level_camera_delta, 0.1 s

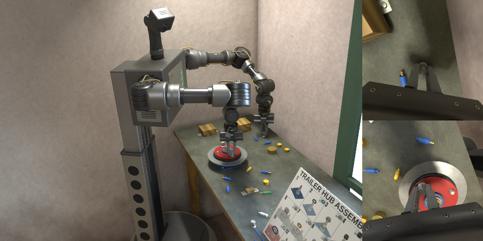R 175 876 1452, 0 100 0, -100 0 6, 17. L 403 947 1755, 0 100 0, 96 0 -28, 17. Base. Camera 971, -4 43 90, 100 9 0

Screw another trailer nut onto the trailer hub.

R499500500500500500510 L499493500500500500493
